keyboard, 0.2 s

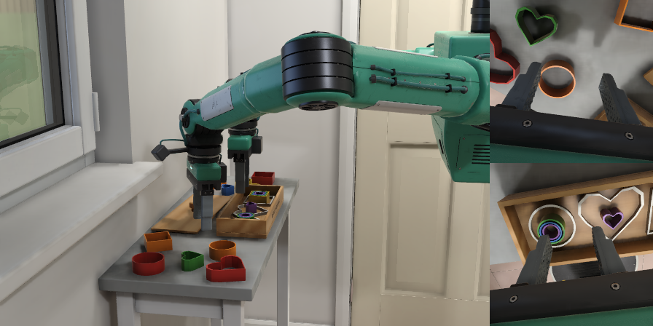R -10 384 1416, -1 100 0, 17 0 99, 46. L -91 404 1230, -4 100 -1, -27 0 96, 66. Base. Camera 484, 0 23 97, 100 1 0

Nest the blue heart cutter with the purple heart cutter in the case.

R> a8 r1 w45 q2 z6 L> a27 w26 k2 j8
